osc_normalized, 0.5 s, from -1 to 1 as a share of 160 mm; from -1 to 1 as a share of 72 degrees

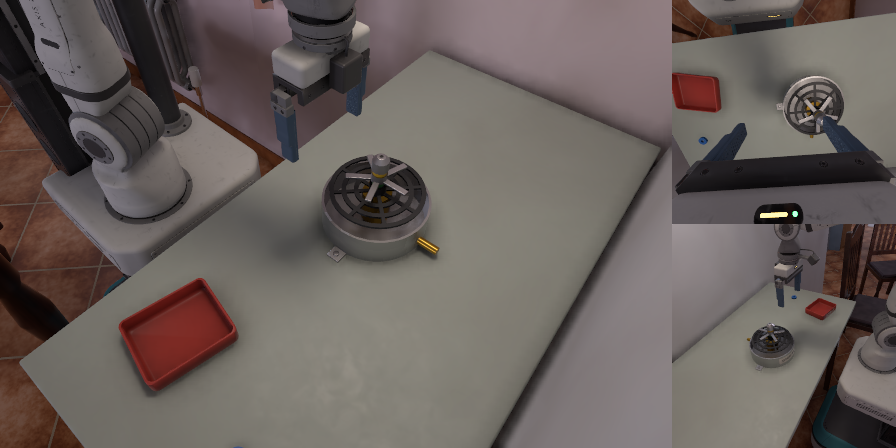R 411 125 230, 0 0 -100, 0 100 0, 110. Camera 719 -205 604, -40 47 -79, 75 66 1

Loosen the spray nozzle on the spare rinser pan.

[0.109, 0.164, 0.023, 0.000, 0.000, 0.000, -0.10]
